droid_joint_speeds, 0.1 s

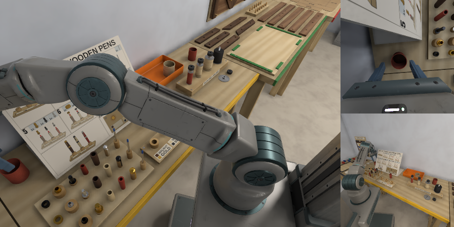R joints -4 60 23 49 -27 82 139, 716 115 958, -7 -16 -98, -90 44 0, 69. Torso joints 524. Base. Camera 217 312 1495, 12 -67 -73, -97 -23 5

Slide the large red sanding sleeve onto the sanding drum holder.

[0.01, 0.09, -0.07, 0.23, 0.00, -0.31, 0.07, 0.38, 0.001, 0.000, 0.000, 0.00]
